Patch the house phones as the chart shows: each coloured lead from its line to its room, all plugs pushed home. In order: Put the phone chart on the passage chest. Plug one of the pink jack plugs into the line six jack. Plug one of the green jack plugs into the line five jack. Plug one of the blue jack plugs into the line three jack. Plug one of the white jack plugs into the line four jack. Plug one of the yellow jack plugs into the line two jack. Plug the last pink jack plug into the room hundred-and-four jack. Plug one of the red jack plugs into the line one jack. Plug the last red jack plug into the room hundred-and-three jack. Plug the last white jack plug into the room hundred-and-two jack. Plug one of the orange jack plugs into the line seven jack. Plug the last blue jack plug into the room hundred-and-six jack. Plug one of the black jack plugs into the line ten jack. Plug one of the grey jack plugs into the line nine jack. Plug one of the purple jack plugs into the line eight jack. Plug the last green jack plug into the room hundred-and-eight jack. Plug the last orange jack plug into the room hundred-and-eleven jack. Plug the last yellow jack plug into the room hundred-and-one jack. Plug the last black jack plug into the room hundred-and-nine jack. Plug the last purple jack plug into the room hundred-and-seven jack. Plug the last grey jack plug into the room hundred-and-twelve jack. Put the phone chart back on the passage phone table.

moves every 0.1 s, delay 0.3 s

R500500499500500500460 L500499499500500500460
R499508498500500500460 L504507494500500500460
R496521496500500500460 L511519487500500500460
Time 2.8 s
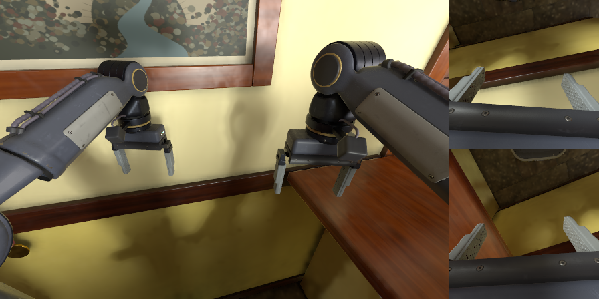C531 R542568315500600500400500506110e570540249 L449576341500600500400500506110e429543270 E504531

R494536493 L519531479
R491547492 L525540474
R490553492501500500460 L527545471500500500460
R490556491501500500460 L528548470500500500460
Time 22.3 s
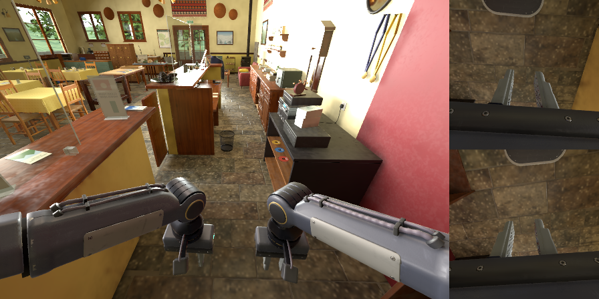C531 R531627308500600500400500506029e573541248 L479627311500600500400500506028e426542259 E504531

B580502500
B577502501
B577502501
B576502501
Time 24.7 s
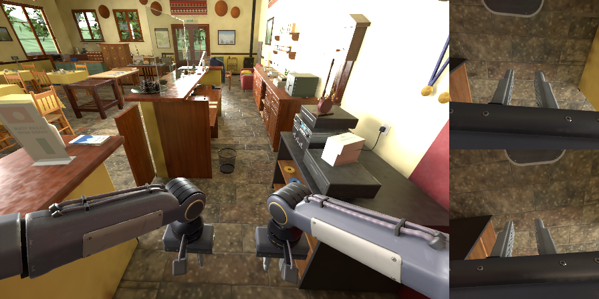C531 R531627307500600500400500506029e573541247 L479627310500600500400500506028e426542259 E504531

B506500500
B512500500
B517500500
B522501500
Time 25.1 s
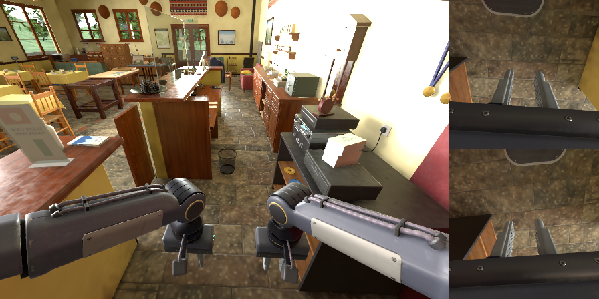C531 R531627307500600500400500506029e573541247 L479627310500600500400500506028e426542259 E504531

B526501500
B532501500
B537501500
B541501500
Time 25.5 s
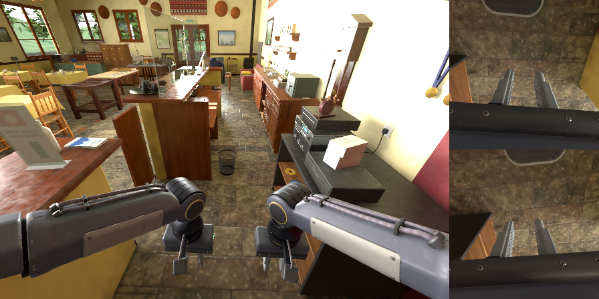C531 R531627308500600500400500507029e573541247 L479627311500600500400500506028e426542259 E504531

B545501500
B549501500
B552501500
B557502500
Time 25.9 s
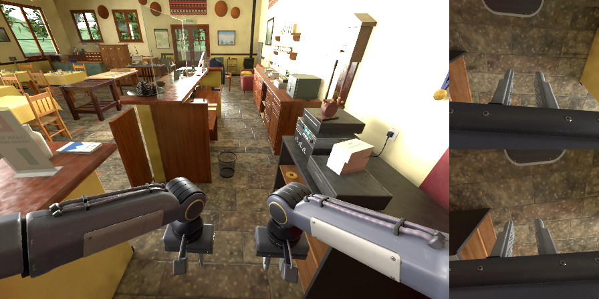C531 R531627308500600500400500506029e573541250 L479627311500600500400500506028e427542262 E504531

B560502500
B564502500
B567501500
B569501499
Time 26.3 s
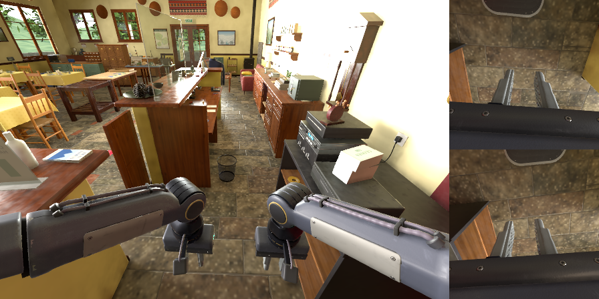C531 R531627308500600500400500506029e573541248 L479627311500600500400500506028e426542259 E504531

B572502499
B574502500
B576502500
B576502500
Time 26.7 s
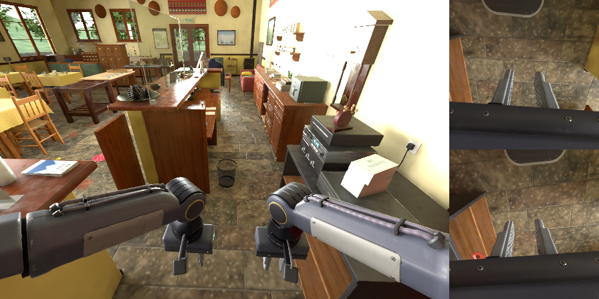C531 R531627308500600500400500506029e573541251 L479627311500600500400500506028e426542263 E504531

B578502500
B580502500
B579502500
B578502500
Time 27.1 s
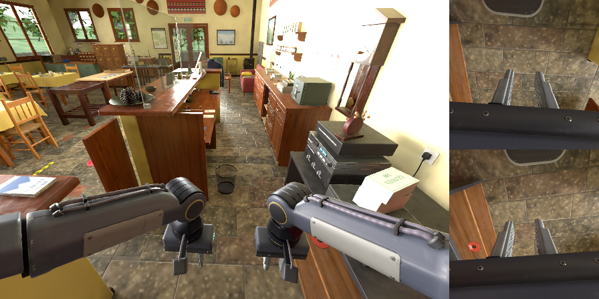C531 R531627308500600500400500506029e573541252 L479627311500600500400500506028e426542264 E504531

B580502500
B580502499
B578502499
B576502500
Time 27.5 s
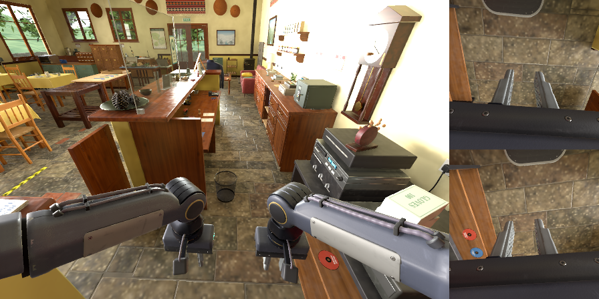C531 R531627308500600500400500507029e573541247 L479627311500600500400500506028e426542259 E504531

B576502500
B574502500
B570502500
B570502500
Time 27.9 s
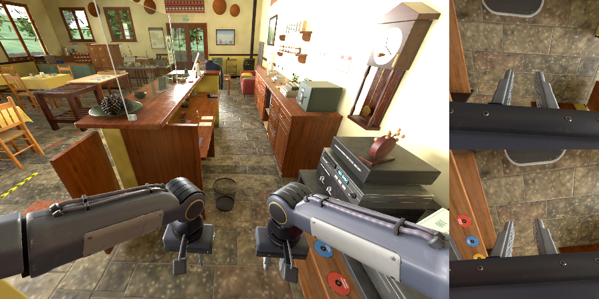C531 R531627307500600500400500507029e573541247 L479627310500600500400500506028e426542259 E504531

B566501500
B564501500
B560501500
B557502500
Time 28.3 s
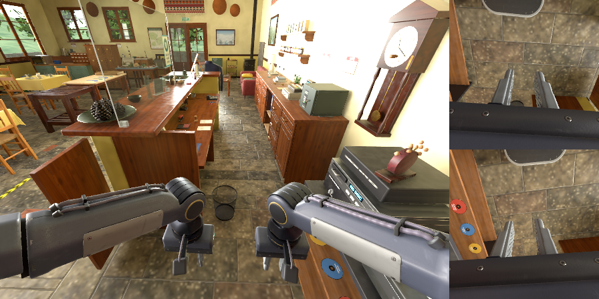C531 R531627307500600500400500506029e573541250 L479627310500600500400500506028e427542262 E504531

B553502500
B549501500
B544501500
B542501500
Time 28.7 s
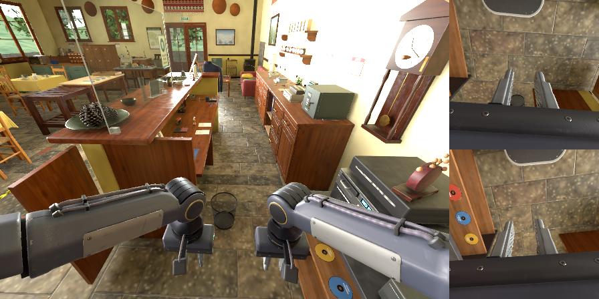C531 R531627307500600500400500506029e573541250 L479627310500600500400500506028e426542262 E504531

B537501499
B531501500
B527501500
B523500500
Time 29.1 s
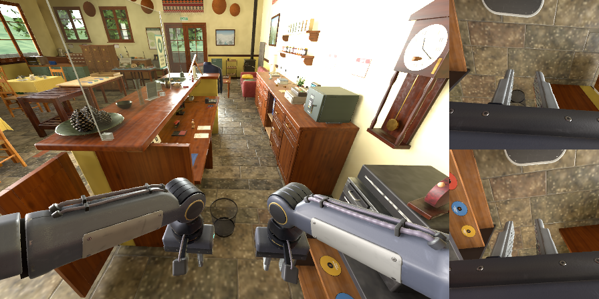C531 R531627307500600500400500506029e573541249 L479627310500600500400500506028e426542260 E504531

B517500500
B512500500
B506501500
hold
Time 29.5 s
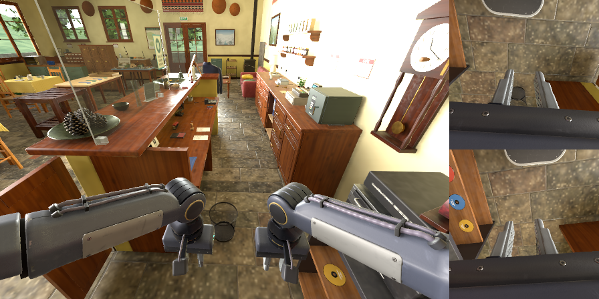C531 R531627307500600500400500506029e573541247 L479627310500600500400500506028e426542259 E504531

hold
hold
hold
hold
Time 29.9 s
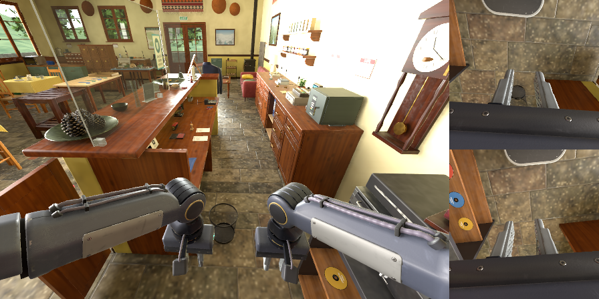C531 R531627307500600500400500506029e573541247 L479627310500600500400500506028e426542259 E504531

hold
hold
B501500500
B505501498
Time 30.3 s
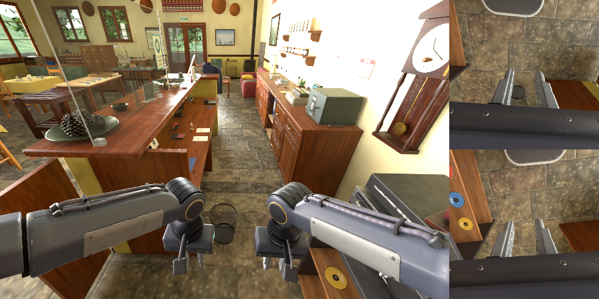C531 R531627308500600500400500507029e573541247 L479627311500600500400500506028e426542259 E504531

B512502494
B519504491
B527506488
B534507485
B540507482
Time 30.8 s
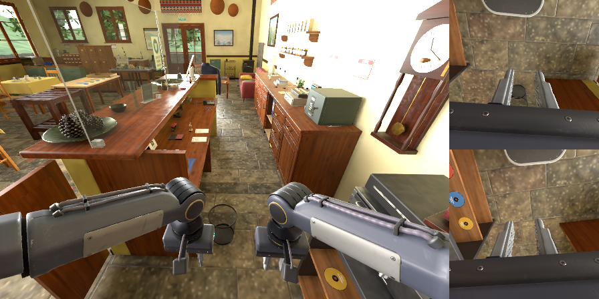C531 R531627308500600500400500506029e573541247 L479627311500600500400500506028e426542259 E504531

B547509479
B552510476
B557511474
B563511471
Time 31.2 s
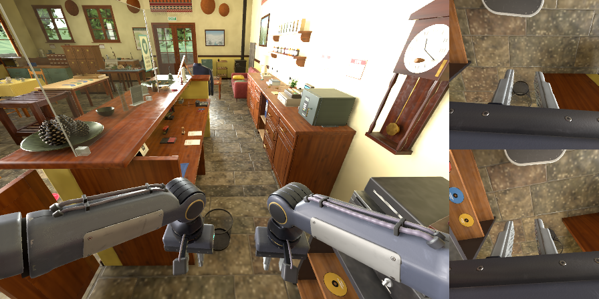C531 R531627308500600500400500506029e573541246 L479627311500600500400500506028e426542257 E504531

B567512470
B570512468
B570513468
B575513466
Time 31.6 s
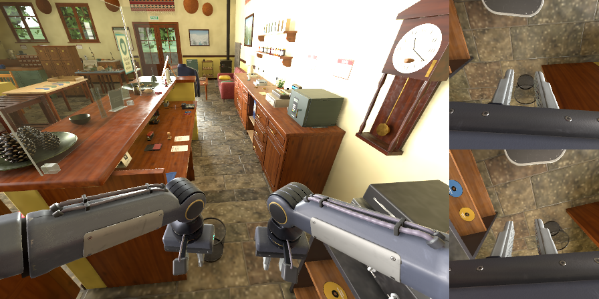C531 R531627308500600500400500506029e573541245 L479627311500600500400500506028e427542255 E504531

B574513466
B575513466
B575514466
B576514466
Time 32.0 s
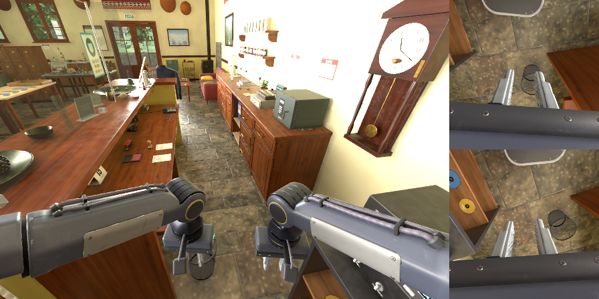C531 R531627308500600500400500507029e573541247 L479627311500600500400500506028e427542259 E504531

B571513468
B570512468
B566512470
B562511472
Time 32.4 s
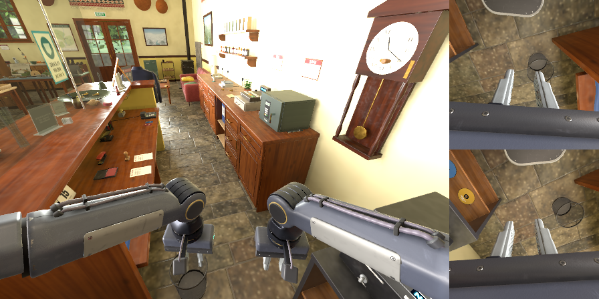C531 R531627307500600500400500507029e573541247 L479627310500600500400500506028e427542259 E504531

B559511473
B553510475
B547509479
B541507482
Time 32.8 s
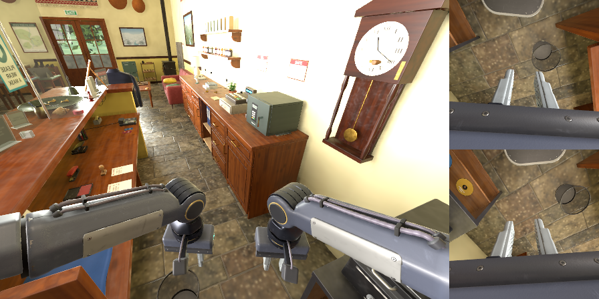C531 R531627307500600500400500506029e573541245 L479627310500600500400500506028e427542255 E504531

B534506485
B527505487
B521505490
B513503494
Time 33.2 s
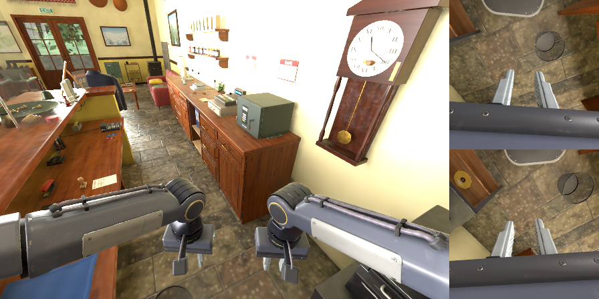C531 R531627307500600500400500506029e573541246 L479627310500600500400500506028e426542258 E504531

hold
hold
hold
hold
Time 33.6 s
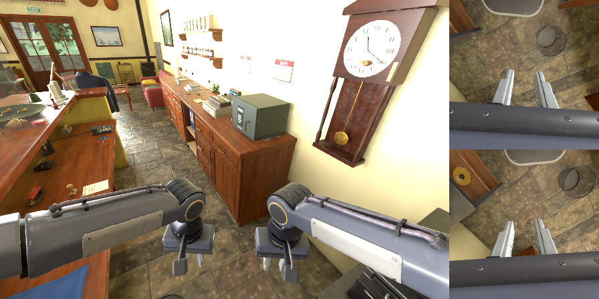C531 R531627307500600500400500506029e573541246 L479627310500600500400500506028e426542258 E504531

hold
hold
hold
hold
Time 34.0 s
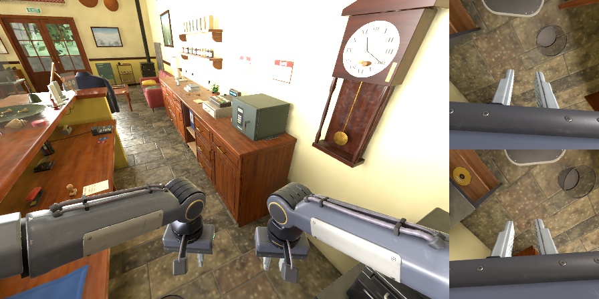C531 R531627308500600500400500506029e573541247 L479627311500600500400500506028e426542259 E504531

B503499500
B515497500
B531494500
B545491500
B551490501
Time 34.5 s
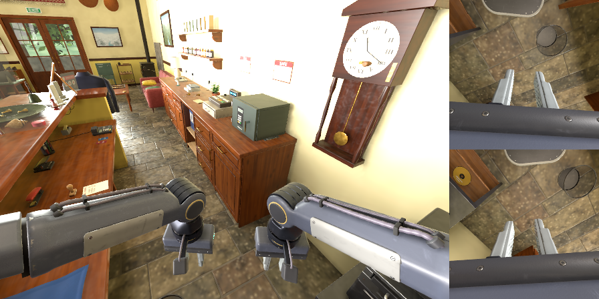C531 R531627308500600500400500507029e573541248 L479627311500600500400500506028e426542259 E504531

B549490501
B540492500
B524495500
B511498500
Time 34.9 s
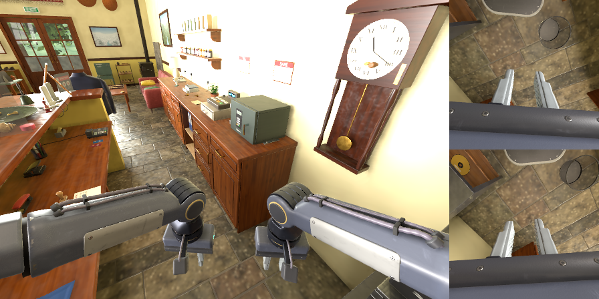C531 R531627308500600500400500507029e572541244 L479627310500600500400500506028e426542256 E504531

B509500500
B518500500
B531500500
B542500499
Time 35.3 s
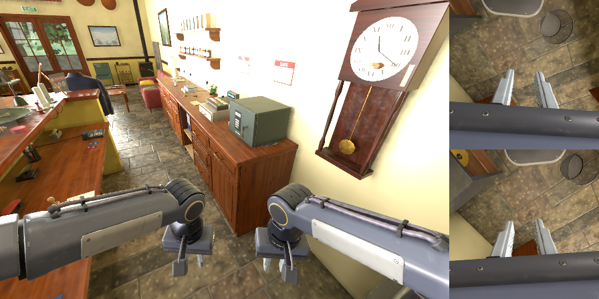C531 R531627307500600500400500506029e573541248 L479627310500600500400500506028e426542259 E504531

B551500499
B559500499
B563500500
B568500499
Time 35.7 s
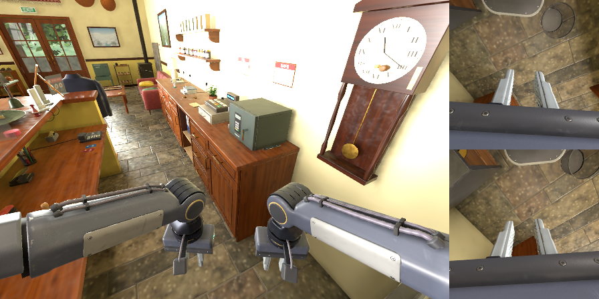C531 R531627308500600500400500507029e573541248 L479627311500600500400500506028e426542260 E504531

B570500499
B572500499
B570500499
B565500499
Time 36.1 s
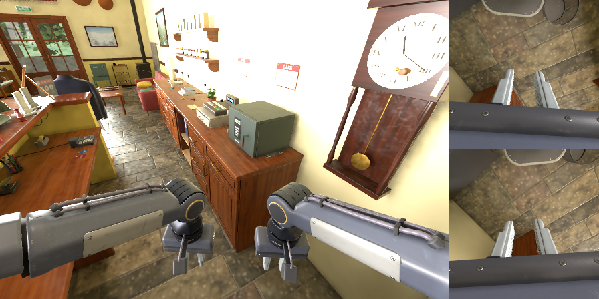C531 R531627308500600500400500507029e573541244 L479627311500600500400500506028e426542255 E504531

B561500500
B552500500
B545500499
B534500499
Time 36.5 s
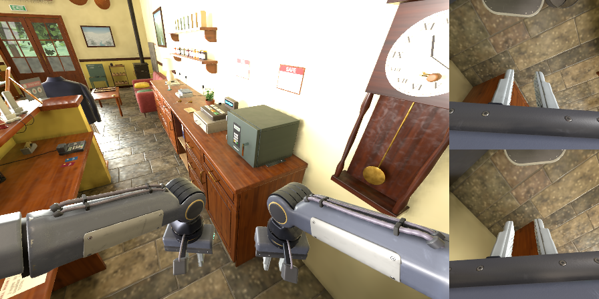C532 R531627307500600500400500507029e573541246 L479627310500600499400500506028e426542258 E504531

B523500500
B512500500
B506500504
B511500514
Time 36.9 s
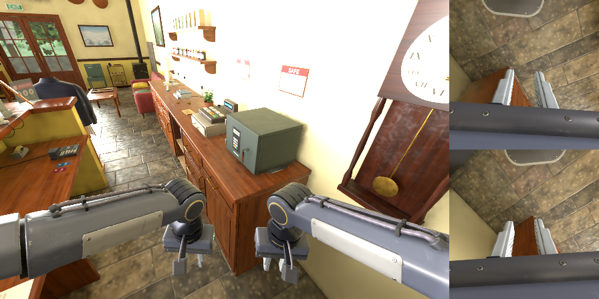C532 R531627307500600500400500506029e573541245 L479627310500600500400500506028e426542256 E504531

B522500528
B533501542
B543502553
B551502563
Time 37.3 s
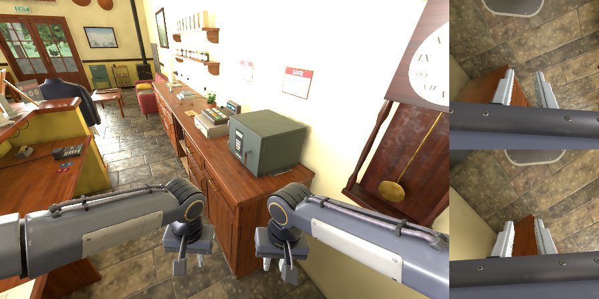C531 R531627308500600501400500506029e573541247 L479627311500600500400500506028e426542260 E504531

B557503571
B561504577
B563504580
B564504581
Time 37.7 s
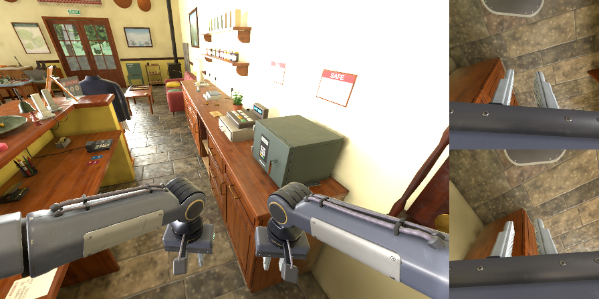C531 R531627308500600500400500507029e573541243 L479627311500600500400500506028e427542258 E504531

B561504576
B559504573
B551503564
B544502555
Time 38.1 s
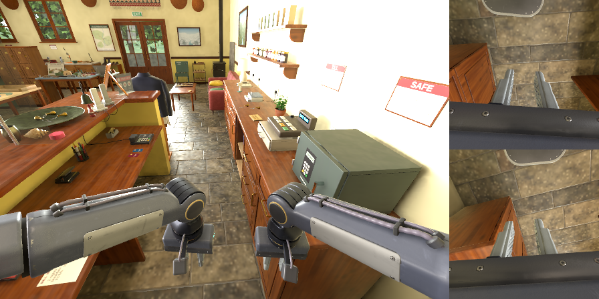C531 R531627308500600500400500506029e572541242 L479627311500600500400500506028e427542258 E504531

B536501545
B524500531
B513500517
B506500506
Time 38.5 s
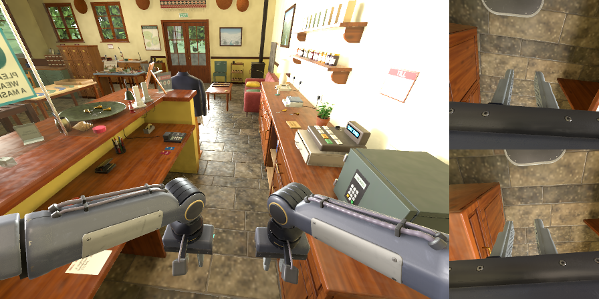C531 R531627307500600500400500506029e573541243 L479627310500600500400500506028e426542257 E504531

B507500500
B514501499
B523501498
B531502498
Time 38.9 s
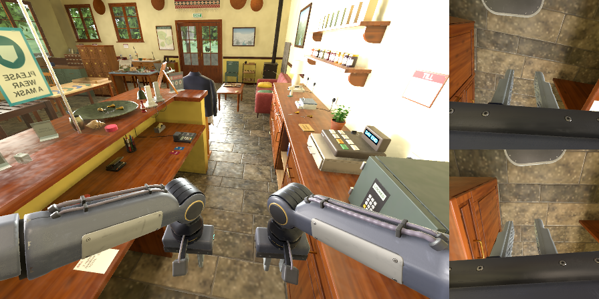C531 R531627307500600500400500506029e573541247 L479627310500600500400500506028e426542258 E504531

B538502498
B544503498
B551503498
B556503497
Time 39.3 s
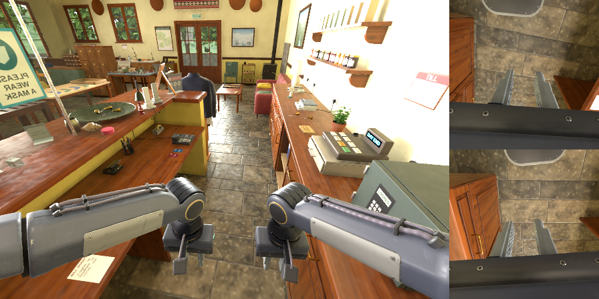C531 R531627308500600500400500507029e573541246 L479627311500600500400500506028e426542257 E504531

B561503497
B566503497
B570504497
B572504497
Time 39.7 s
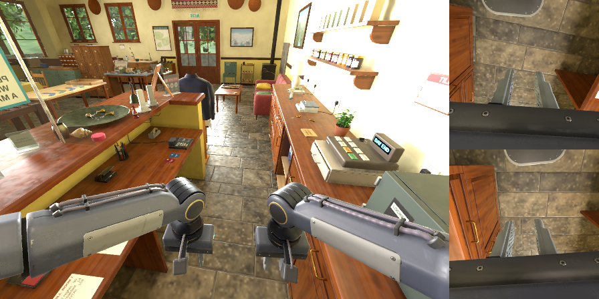C531 R531627308500600500400500507029e573541244 L479627311500600500400500506028e426542256 E504531

B575504496
B576504496
B576504496
B575504497
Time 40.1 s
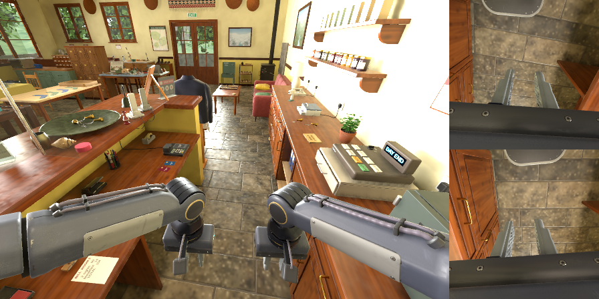C531 R531627308500600500400500506029e573541244 L479627311500600500400500506028e426542255 E504531

B573504497
B572504497
B567504497
B563504497
